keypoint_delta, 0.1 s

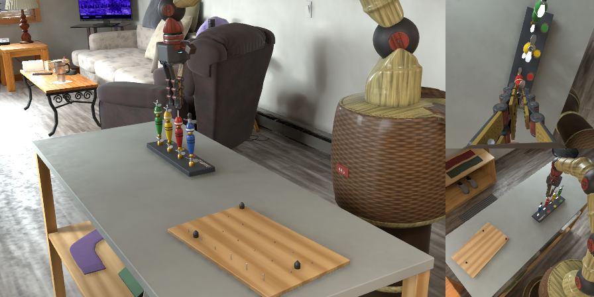R -154 413 1760, 1 100 0, 69 -1 72, 8. Base. Camera 628, -1 31 95, 100 3 0

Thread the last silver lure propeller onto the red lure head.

R500505500506501506495501495 B500500500
